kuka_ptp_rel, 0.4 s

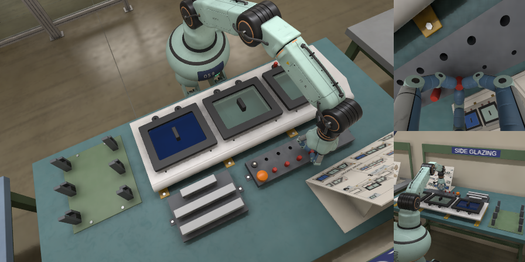R joints -9 53 48 -2 70 -19, 645 101 33, 0 0 -100, 88 48 0, 10, tips 0 -13 132, 12 6 132, -11 6 132. Torso joints 232. Base. Camera 809 -328 866, -46 11 -88, 43 90 -11

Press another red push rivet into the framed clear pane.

PTP_REL {A1 -0.06, A2 -2.38, A3 0.13, A4 0.01, A5 2.24, A6 0.00}
GRIP(0.0)
